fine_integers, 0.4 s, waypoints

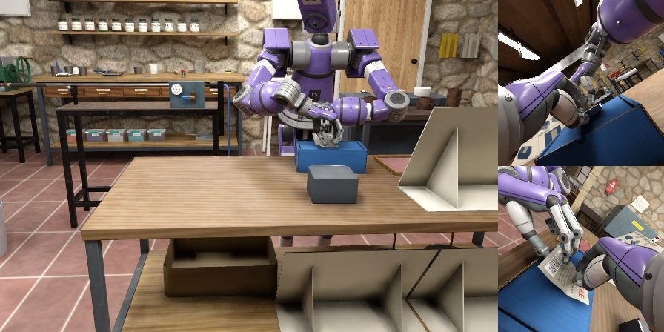R 556 -54 98, 0 26 -97, -1 97 26, 11, tips 17 35 124, 21 61 125, 4 61 125, -13 61 122. L 495 -62 117, 78 -9 -61, -61 6 -79, 20, tips 15 -27 124, 23 -63 126, 5 -62 124, -10 -40 61. Base. Camera 1885 -407 416, -96 6 -29, 6 100 1
55595,-5388,9822,-82,31099,4085,1119,1745,3456,12441,2126,6078,12517,410,6071,12523,-1264,6145,12196,49536,-6183,11664,-16046,17782,-8735,2005,1470,-2742,12407,2331,-6274,12551,546,-6222,12450,-1032,-4048,6074,0,0,0

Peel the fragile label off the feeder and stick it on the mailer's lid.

55536,-5354,9245,-83,31132,4098,1818,1637,2701,12571,2128,6075,12518,371,5998,12516,-1266,6142,12199,48111,-6058,11768,-16048,17791,-8738,2381,1514,-2541,12330,2333,-6364,12561,615,-6421,12539,-1033,-3978,6470,-1,-14,-1
